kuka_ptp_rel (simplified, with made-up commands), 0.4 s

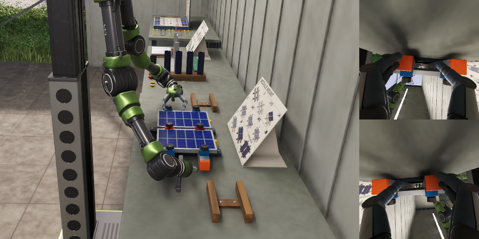R joints 54 4 52 64 -83 123, 346 -301 43, -1 83 -56, -100 -1 0, 72, tips 0 -44 146, 12 43 146, -12 49 149. L joints 55 5 51 64 -84 122, 345 307 43, 0 -83 -56, 100 -1 0, 73, tips 0 44 146, 12 -42 146, -12 -50 149. Torso joints 837. Base. Camera 264 -1612 845, 5 91 -41, 100 -4 5

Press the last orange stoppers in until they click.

R: PTP_REL {A1 0.60, A2 -6.47, A3 23.03, A4 -0.66, A5 -7.96, A6 14.58}
R: GRIP(70.3)
R: SET_middle({middle_x 0.0, middle_y -8.5, middle_z -2.2})
L: PTP_REL {A1 0.69, A2 -6.39, A3 22.85, A4 -0.55, A5 -8.04, A6 14.42}
L: GRIP(70.9)
L: SET_middle({middle_x 0.0, middle_y 10.3, middle_z -1.6})
SET_base({forward -0.4, left -0.1, turn_left 0.00})
